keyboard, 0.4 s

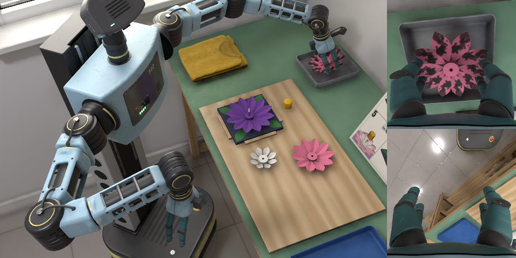R -128 1053 592, 0 100 0, 44 0 90, 112, tips 19 -66 131, 19 66 131, -19 66 131, -19 -66 131. L 388 1203 1329, 25 97 6, 23 0 -97, 98, tips 19 56 131, 19 -58 131, -19 -58 132, -19 56 132. Base. Camera 1250, -8 76 65, 99 10 0

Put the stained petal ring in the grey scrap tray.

L> f13 x15
